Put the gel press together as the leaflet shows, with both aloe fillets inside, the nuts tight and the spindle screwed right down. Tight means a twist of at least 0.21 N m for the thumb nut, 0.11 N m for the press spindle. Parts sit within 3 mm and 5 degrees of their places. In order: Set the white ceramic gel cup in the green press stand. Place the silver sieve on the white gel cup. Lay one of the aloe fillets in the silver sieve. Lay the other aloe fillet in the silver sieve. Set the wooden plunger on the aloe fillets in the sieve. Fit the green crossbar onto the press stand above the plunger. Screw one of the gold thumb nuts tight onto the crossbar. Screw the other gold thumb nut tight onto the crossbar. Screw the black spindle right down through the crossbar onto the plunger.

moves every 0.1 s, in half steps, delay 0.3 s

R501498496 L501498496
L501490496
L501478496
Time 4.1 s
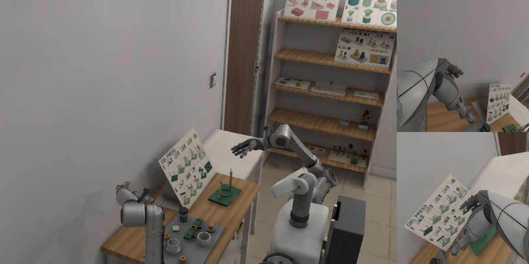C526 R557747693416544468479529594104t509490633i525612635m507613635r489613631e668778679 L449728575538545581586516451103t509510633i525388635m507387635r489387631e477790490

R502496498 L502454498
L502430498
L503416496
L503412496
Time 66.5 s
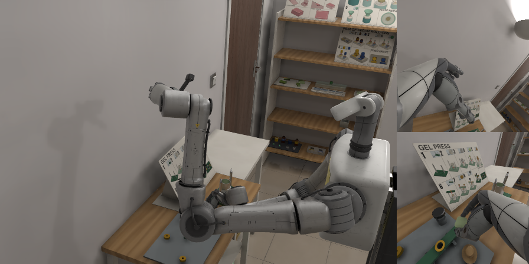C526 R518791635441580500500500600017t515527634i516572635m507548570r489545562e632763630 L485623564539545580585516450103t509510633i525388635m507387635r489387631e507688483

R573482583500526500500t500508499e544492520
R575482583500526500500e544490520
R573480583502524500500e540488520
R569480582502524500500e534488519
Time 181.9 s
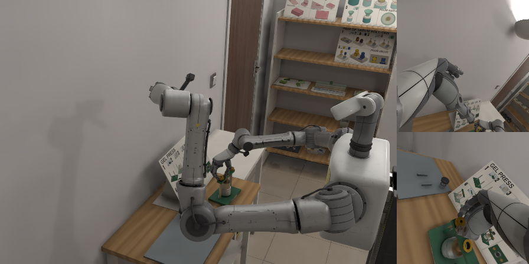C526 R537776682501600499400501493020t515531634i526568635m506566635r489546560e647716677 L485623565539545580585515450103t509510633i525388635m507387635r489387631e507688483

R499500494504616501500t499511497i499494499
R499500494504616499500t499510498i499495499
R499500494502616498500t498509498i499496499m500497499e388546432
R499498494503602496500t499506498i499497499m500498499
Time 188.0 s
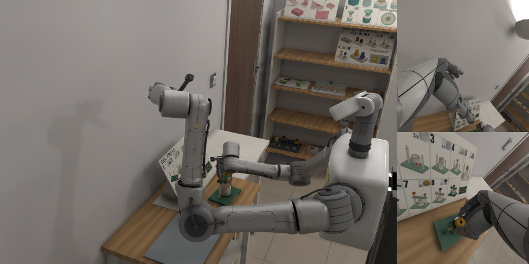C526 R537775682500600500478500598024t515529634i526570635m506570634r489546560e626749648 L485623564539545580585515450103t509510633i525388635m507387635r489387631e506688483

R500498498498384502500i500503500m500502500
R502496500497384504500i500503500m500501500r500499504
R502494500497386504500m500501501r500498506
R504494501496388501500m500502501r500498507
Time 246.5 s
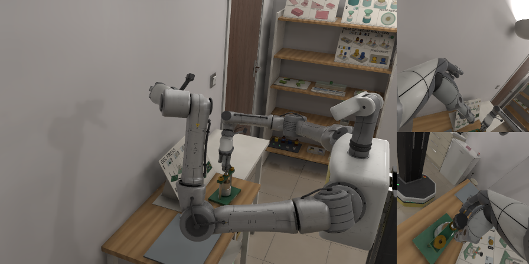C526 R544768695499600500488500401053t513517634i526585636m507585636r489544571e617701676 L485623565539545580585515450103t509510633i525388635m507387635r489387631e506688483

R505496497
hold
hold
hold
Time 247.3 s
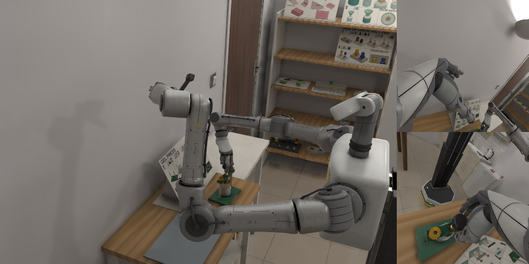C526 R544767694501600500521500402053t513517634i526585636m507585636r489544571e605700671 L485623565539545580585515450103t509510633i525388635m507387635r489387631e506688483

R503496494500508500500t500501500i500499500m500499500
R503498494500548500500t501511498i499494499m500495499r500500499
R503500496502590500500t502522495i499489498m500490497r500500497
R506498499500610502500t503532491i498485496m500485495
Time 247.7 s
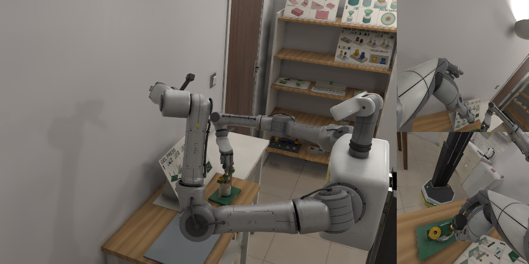C526 R544767694500600500521500402044t514521634i526581636m507580636r489544571e606699672 L485623565539545580585516450103t509510633i525388635m507387635r489387631e506688483

R506496497499616504500t502527492i499487497m500489496r500500497e630496536
R506496497499616504500t502524494i499488498m500491498r500500497
R505496497499614504500t501520495i499490498m500492498r500500497
R505496495499602504500t501516497i499492499m500494499r500500497
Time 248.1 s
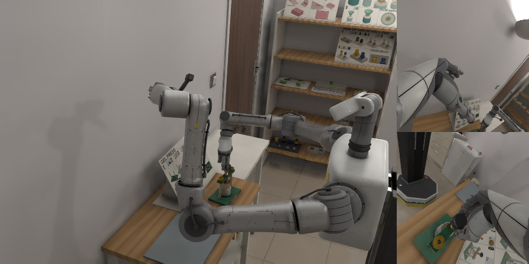C526 R544768694501600502469502405038t514523634i526578635m507577635r489544569e623701678 L485623565539545580585515450103t509510633i525388635m507387635r489387631e506688483

R505496495499590504500t500512498i499494499m500495499r500501497
R503498492500584502500t500508499i499496499m500497499r500501497
R503498492500582502500t500505499i499496499m500498499e533516496
R503498492502582502500t500504499i499497499m500499499r500501499e526546489
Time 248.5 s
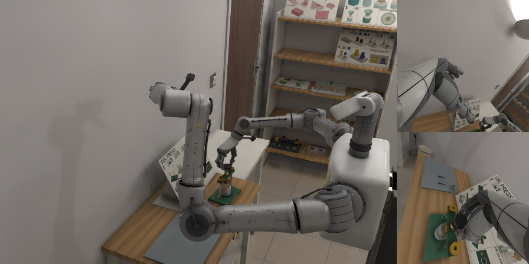C526 R544768695501600501410502456038t514523634i526578635m507577635r489544565e647696683 L485623565539545580585516450103t509510633i525388635m507387635r489387631e507688483

R501498492502592502500t500503500i500497500r500501501e508566485
R501498492502604502500t500507499i500495499m500497499
R499498494502612502500t501512498i499492499m500494499
R499498496504616503500t501515497i499490498m500492498r500500499
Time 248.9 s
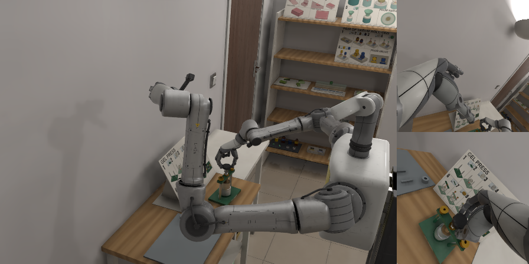C526 R545768694502600500401502515040t514523634i525579635m507578635r489545562e655697682 L485623565539545580585515450103t509510633i525388635m507387635r489387631e506688483

R499498496504616501500t501514497i499491498r500500498
R499498496502616498500t501513498i499493499m500494499r500501498
R499496496502590498500t500507499i499497500m500497500e407544469
R499496494502544498500t500501500i500501500m500501500r500500502
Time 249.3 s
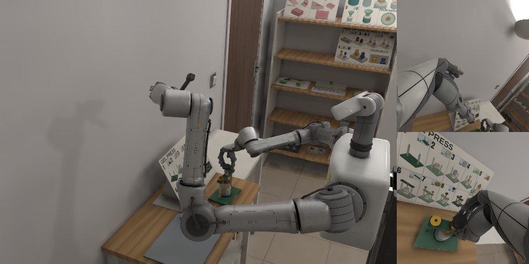C526 R545768694500600499441501581039t514523634i526578635m507578635r489546563e650713678 L485623565539545580585516450103t509510633i525388635m507387635r489387631e507688483

R499498496502488498500t500499500r500499502
R500498498502432498500i500501500m500501500
R502496498502398500500t500499500
R504496499500386500500t500499500i500501500m500501500e584434532
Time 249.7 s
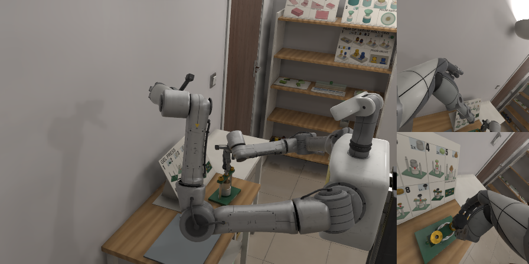C526 R545768694499600500498500600040t514522634i526579636m507578636r489546562e636722672 L485623565539545580585515450103t509510633i525388635m507387635r489387631e506688483

R502496498498384500500t499495500i500505500m500505500
R502496498498384502500i500505500m500506499r500499504
R500496498497394504500r500499505e523418521
R500494498497410504500t500499500m500501500r500499506e493408521
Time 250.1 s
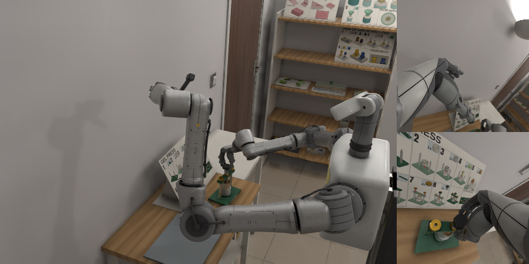C526 R544768694501600501440500580043t514521634i526580636m507580636r489545563e649713678 L486623565539545580585516450103t509510633i525388635m507387635r489387631e506688483

R502492500498422502500r500499504e469410518
R503492505500426502500r500499503e462434511
R502492502500428502500
R500494498498426500500
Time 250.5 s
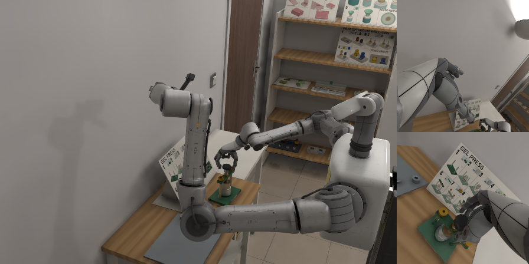C526 R544768693501600501401501516053t513516634i526585636m507586635r489544568e655696683 L485623565539545580585516450103t509510633i525388635m507387635r489387631e507688483

R499494496498420500500
R499496496498404500500
R499496494498390498500
R499496492498384498500
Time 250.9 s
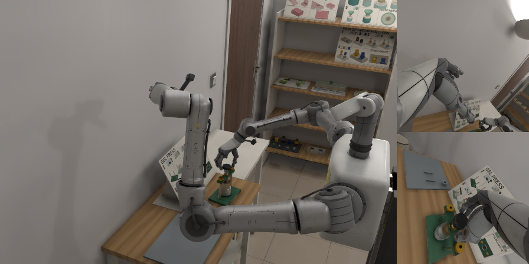C526 R545768694500600502407501464053t513516634i526585636m507585635r489543571e647688684 L485623565539545580585516450103t509510633i525388635m507387635r489387631e506688483

R499496492498384498500e344516458
R501496494501384496500
R501492494501402496500
R503492492501444496500
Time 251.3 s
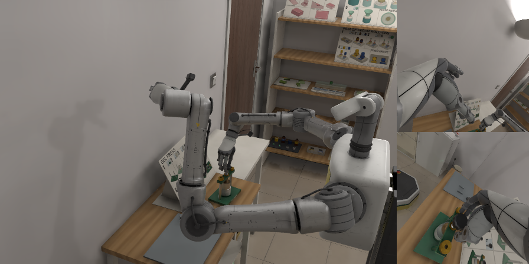C526 R544768695499600501456501410053t513516634i526585636m507585635r489543571e628697680 L485623565539545580585516450103t509510633i525388635m507387635r489387631e506688483

hold
hold
R503498496500500498500
hold
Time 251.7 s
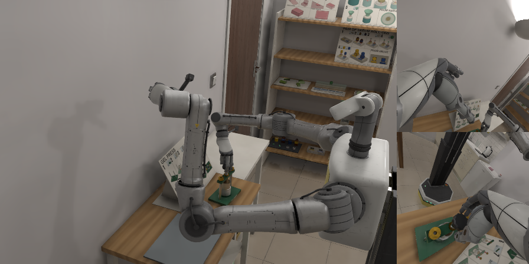C526 R544768694499600500520500402053t513516634i526585636m507585635r489543571e607697672 L485623564539545580585515450103t509510633i525388635m507387635r489387631e506688483

R501498494
hold
hold
hold
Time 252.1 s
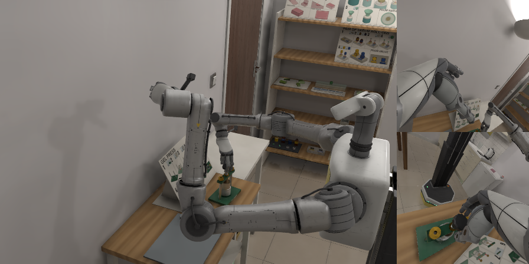C526 R544768694500600500521500402053t513516634i526585636m507585635r489543571e605697671 L486623565539545580585516450103t509510633i525388635m507387635r489387631e507687483

hold
R505498497
R505498497
hold
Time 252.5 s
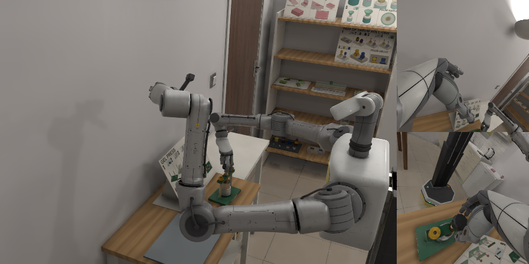C526 R544768694500600500521500402053t513516634i526585636m507585635r489543571e605697672 L485623565539545580585516450103t509510633i525388635m507387635r489387631e506688483

hold
R503494496t500501500i500499500m500499500
Rt501505500i500495500m500495500
hold
R503496496500508500500t501505500i500495500m500495500
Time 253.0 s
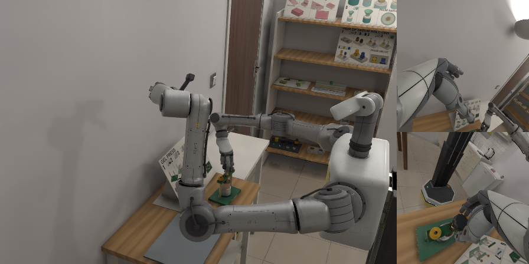C526 R544768694500600500521500402053t513516634i526585636m507585635r489543571e605697672 L485623565539545580585516450103t509510633i525388635m507387635r489387631e507688483

R503498496500548500500t500501500i500499500m500499500
R503498496500590502500t501511498i499495499m500495499r500500499e595500540
R506498497500610502500t502522495i499490498m500490497r500500497
R506496497500614502500t503531491i498485496m500487495
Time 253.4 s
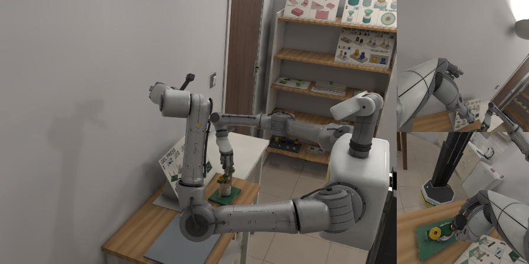C526 R544767694500600500519500402044t514521634i526580636m507580635r489543571e606697672 L485623565539545580585516450103t509510633i525388635m507387635r489387631e507688483

R505494497500616502500t502526493i499487497m500490496r500500497e623476527
R505494497499614504500t502523494m500490497r500500497
R505494495499598504500t501520495i499488498m500491498r500500497
R503494494499582504500t501517496i499491498m499492498r500500497
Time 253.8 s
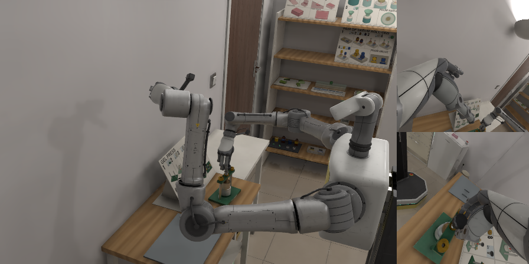C526 R544768694501600501450502414038t514524634i526579635m507577635r489543569e629696681 L486623565539545580585516450103t509510633i525388635m507387635r489387631e506688483

R503496494499574504500t500512498i499493499m500494499r500501497
R503496494501572504500t500509498i499494499m500496499r500501497
R503496492502572502500t500507499i499495499r500501497
R501496492500574502500t500506499i499496499m500497499r500501498
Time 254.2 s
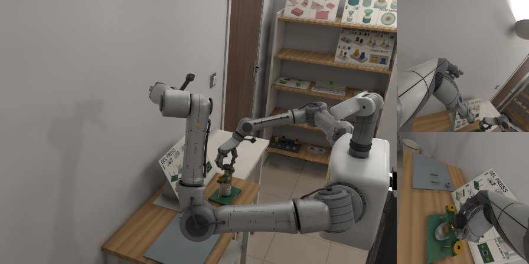C526 R544768695502600500405502468038t514524634i526579635m507578635r489543565e647688684 L485623565539545580585516450103t509510633i525388635m507387635r489387631e506688483

R501498492500584502500t500506499i499494499m500496499r500502499
R501498494502602502500t500508499m500495499
R501496494504612501500t500511498i499492499m500494498
R499496494502616500500t500512498r500500499
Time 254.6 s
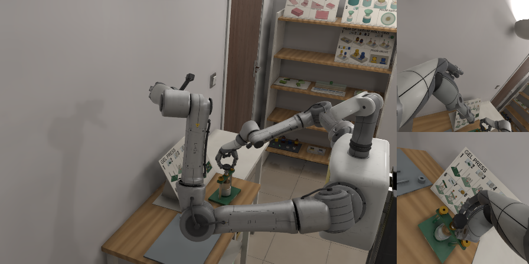C526 R545768694501600499402501521040t514523634i526579635m507578635r489545562e654690684 L485623565539545580585515450103t509510633i525388635m507387635r489387631e506688483

R499496496502616500500t500511498
R499496496502614498500t500510498i499494499m500495499
R499496496502580498500t500505500i500498500m500498500
Rt500501500i500501500m500501500r500500501
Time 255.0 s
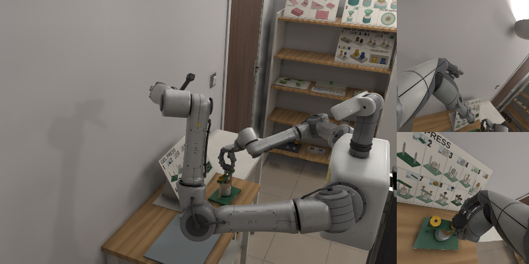C526 R545768694500600499444501583039t514523634i526579635m507578635r489546561e649705681 L485623565539545580585516450103t509510633i525388635m507387635r489387631e506688483

R501496496502476498500t500500499e509484507
R500496498502424498500t500500499i500501500m500501500
R502496498502394500500t500499500i500502500m500501500
R502496498500384500500t500499500i500503500m500502500e576436523
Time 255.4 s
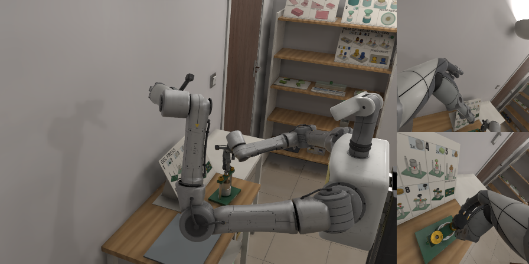C526 R545768694499600499497501600041t514522635i526579636m507578635r489546560e636714676 L485623565539545580585515450103t509510633i525388635m507387635r489387631e506688483

R505496497500384500500t499495500i500506500m500506500r500500501
R503496496498384502500i500504500r500498505
R500498498497396504500t499497500m500503500r500498507e510426514
R500494500497416504500r500498507
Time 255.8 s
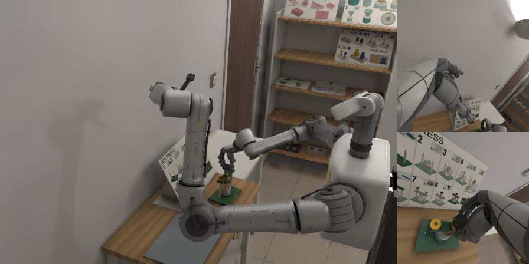C526 R544768694501600500436500577044t514520634i526581636m507580635r489546561e649704681 L486623565539545580585516450103t509510633i525388635m507387635r489387631e507688483

R502494500500428502500r500499505
R502494500500432502500
R502494500500432502500r500500502e455484502
R501494496498430500500
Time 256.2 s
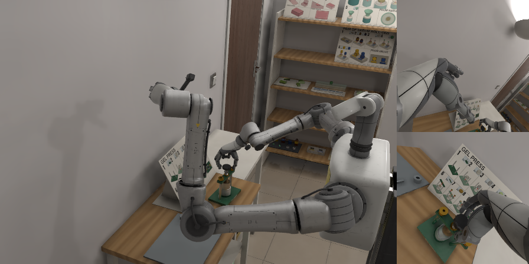C526 R545769694501600500401501514053t513516634i526585636m507585635r489544568e653689684 L485623565539545580585516450103t509510633i525388635m507387635r489387631e506688483

R499494494498424500500
R499496494498408500500
R499496494498394500500e396548481
R499496492498386498500
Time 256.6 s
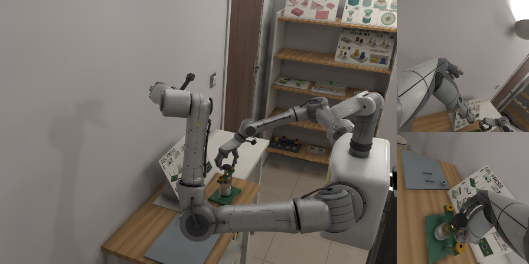C526 R545768695500600501406501466053t513516634i526585636m507585635r489543571e647684684 L485623565539545580585516450103t509510633i525388635m507387635r489387631e507687483

R499496494500384498500
R499496492500382498500i499500500
R501496492501394496500e351508441
R501494492501434496500
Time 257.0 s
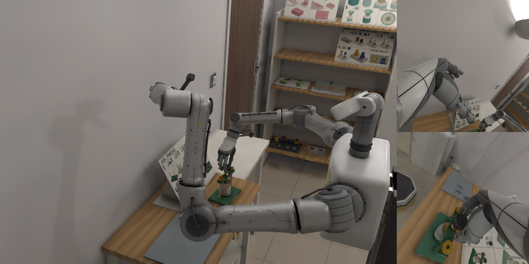C526 R545768695499600501452500412053t513516634i526585636m507585635r489544571e629693681 L485623565539545580585515450103t509510633i525388635m507387635r489387631e506688483

hold
hold
hold
R503498494500500498500t500502500i500498500m500498500
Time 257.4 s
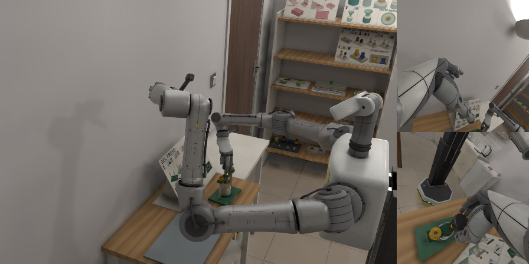C526 R544768694498600500519500402053t513516634i525585635m507585635r489544571e606695673 L485623565539545580585515450103t509510633i525388635m507387635r489387631e506687483

R501500494501500496500t501505500i500495500m500495500
hold
R503496494502508500500t501504500i500495500m500495500
R506496497502548500500t500501500i500499500m499500500
